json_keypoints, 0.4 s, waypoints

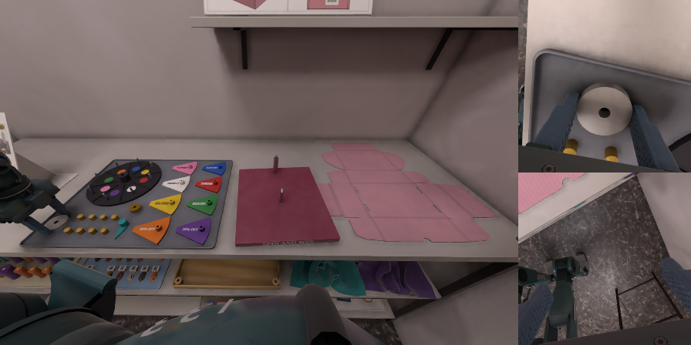R 352 -398 1052, 0 0 -100, 0 -100 0, 110. L 232 671 869, 0 -1 -100, 97 26 0, 51. Base. Head 16 40. Camera 111 23 1299, 74 21 -64, 27 -96 0
{"right": {"points": [352.5, -397.9, 1171.9, 352.5, -332.9, 1051.9, 352.4, -462.9, 1052.0]}, "left": {"points": [231.1, 672.3, 988.8, 265.9, 680.1, 868.9, 197.4, 661.6, 868.8]}, "base": [0.0, 0.0, 0.000], "head": [0.275, 0.698]}

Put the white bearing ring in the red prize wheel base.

{"right": {"points": [352.6, -397.9, 1171.6, 352.6, -333.0, 1051.6, 352.5, -463.0, 1051.7]}, "left": {"points": [231.5, 670.9, 1002.1, 261.7, 677.5, 882.1, 202.6, 661.5, 882.0]}, "base": [-0.1, 0.1, 0.000]}
